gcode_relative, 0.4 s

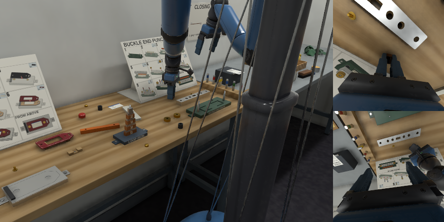R 396 -295 1078, 25 0 -97, 0 100 0, 94. L 458 -142 855, 0 0 -100, -49 87 0, 15. Base. Camera -496 765 1380, 67 -62 -42, -66 -75 4

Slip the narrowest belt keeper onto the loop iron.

T2 G91 G1 X-7.6 Y13.3 Z48.2 A-0.1 B-0.1 C2.5 S10.8
